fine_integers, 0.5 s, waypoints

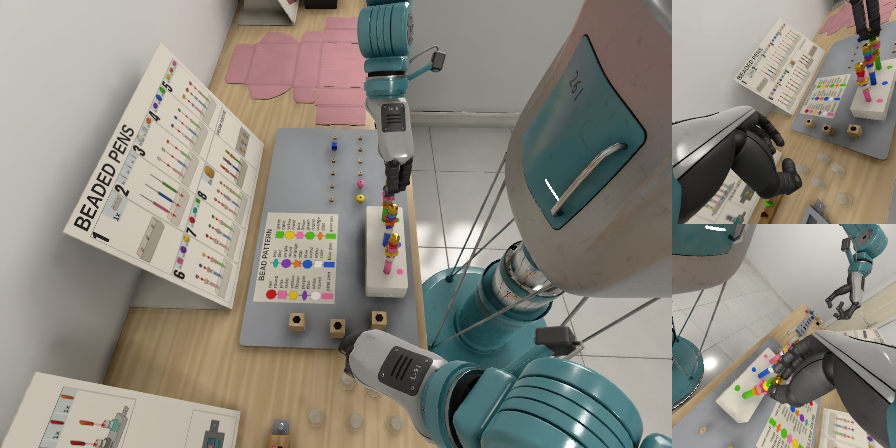R 362 -14 175, 0 -1 -100, -9 100 -1, 18, tips 15 30 125, 24 63 126, 6 64 125. L 393 311 212, 0 -1 -100, -86 51 0, 13, tips 17 -27 106, 17 -66 107, 6 -44 74. Base. Camera 438 398 660, 2 -55 -84, -100 -3 -1
36217,-1426,17515,1399,-31383,111,1810,1537,3016,12465,2377,6290,12557,639,6362,12547,39268,31122,21172,15601,-27217,52,1253,1712,-2742,10585,1743,-6628,10742,632,-4362,7402,0,0,0

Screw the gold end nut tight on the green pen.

36223,-1626,17515,14023,-28049,89,1818,1547,3002,12468,2379,6282,12558,640,6354,12550,39381,31079,21156,15648,-27261,-72,1306,1682,-2753,10567,1729,-6660,10829,631,-4377,7347,-11,70,4
